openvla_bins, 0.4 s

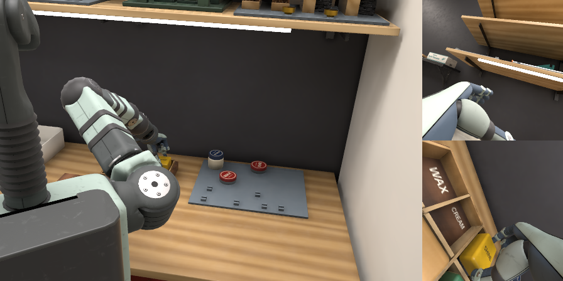R -164 64 1326, 32 88 36, 13 -42 90, 37, tips 13 6 104, 12 72 105, 6 37 53, -8 36 47. L -657 -119 898, 74 -13 66, 54 70 -46, 81, tips 13 10 103, 18 -89 104, 3 -89 105, -11 -90 102. Base. Camera 1496, 4 -90 -43

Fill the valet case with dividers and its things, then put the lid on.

128 130 129 128 128 128 122 128 118 128 127 139 129 128 128 128 128 128 128 128 128 128 128 128 128 255 128 128 128 128 128 128 128 128 128 128 128 128 128 128 128
